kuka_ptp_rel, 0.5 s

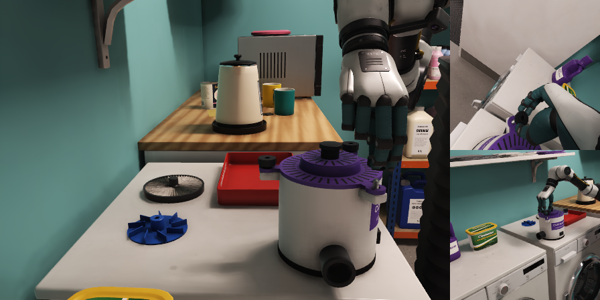R joints 32 14 94 23 -90 -12, 575 -282 195, 0 0 -100, 96 28 0, 20, tips 14 29 124, 24 64 126, 6 65 125, -10 42 56, -22 42 51. Torso joints 460. Base. Camera 1108 -275 354, -88 -38 -28, -38 92 -3

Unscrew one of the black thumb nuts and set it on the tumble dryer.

PTP_REL {A1 -6.05, A2 18.05, A3 8.45, A4 17.55, A5 0.42, A6 5.75}
GRIP(5.4)
